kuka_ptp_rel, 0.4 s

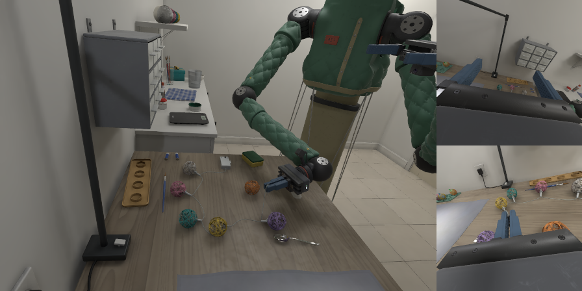R joints 49 8 -86 78 -28 -99 -77, 844 81 102, 86 -47 -18, -48 -88 -1, 5. L joints 26 27 2 118 -108 60 -18, 803 267 539, 70 -71 -7, -71 -70 5, 110. Torso joints 812. Camera 1479 322 557, -72 -53 -44, -62 78 10

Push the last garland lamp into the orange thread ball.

R: PTP_REL {A1 -1.23, A2 2.30, A3 7.93, A4 3.56, A5 12.32, A6 2.43, A7 -4.00}
R: GRIP(0.5)
L: PTP_REL {A1 -0.02, A2 0.02, A3 0.05, A4 -0.01, A5 0.06, A6 0.00, A7 -0.03}
